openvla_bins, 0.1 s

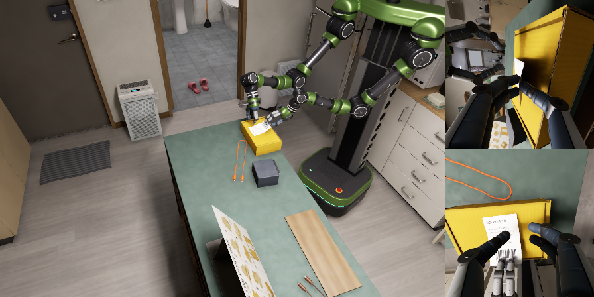R 171 -169 1758, 2 72 69, -33 -65 69, 29, tips 0 -24 146, 12 22 146, -12 23 147. L 264 -148 1767, -88 47 10, 39 59 71, 0, tips 0 7 145, 12 -8 146, -12 -5 146. Base. Camera 2064, -2 -72 -69

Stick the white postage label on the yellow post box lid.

130 136 128 128 128 128 60 128 128 128 128 128 128 128 128 128 127 128 128 128 128 128 0 128 128 128 128 128 128 128 127 129 128 128 128
